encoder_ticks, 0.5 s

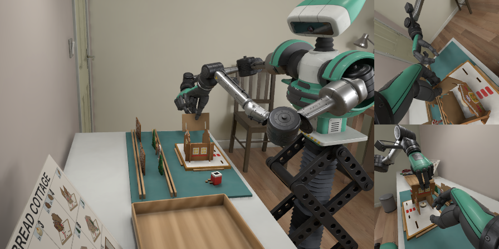R joints 54 71 -60 90 147 -58 -45, 467 -227 967, -26 65 -72, 71 63 31, 19, tips 15 30 125, 24 64 125, 6 64 125, -10 40 66, -21 39 60. L joints 66 13 -56 92 65 -79 -28, 482 -94 991, 20 5 -98, -3 100 5, 0, tips 15 -38 124, 24 -52 125, 6 -53 126, -10 -43 56, -22 -42 51. Torso joints 274. Base. Camera 788 1154 1387, -20 -93 -32, -98 20 5
2658,2857,1370,3073,3716,1385,1539,19,15,30,125,24,64,125,6,64,125,-10,40,66,-21,39,60,2801,2195,1413,3099,2787,1146,1731,0,15,-38,124,24,-52,125,6,-53,126,-10,-43,56,-22,-42,51,274,0,0,2048

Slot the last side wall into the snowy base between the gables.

2658,2857,1370,3072,3716,1385,1539,19,15,30,125,24,64,125,6,64,125,-10,40,65,-21,39,59,2769,2233,1394,3188,2702,1197,1761,0,16,-47,121,22,-46,123,5,-49,124,-11,-43,56,-22,-42,51,274,0,0,2048
